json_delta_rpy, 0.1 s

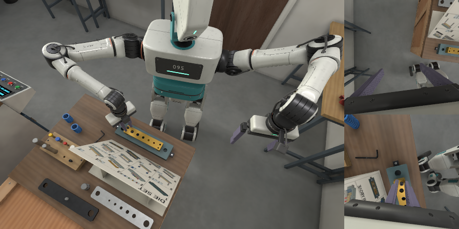R 347 -218 70, 0 0 -100, -79 61 0, 22. L 407 330 298, 0 0 -100, 0 -100 0, 128. Base. Camera 678 58 910, -47 -6 -88, -19 98 4

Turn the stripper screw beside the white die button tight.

{"right": {"rotation": {"roll": 0.0, "pitch": 0.0, "yaw": 0.2}}}
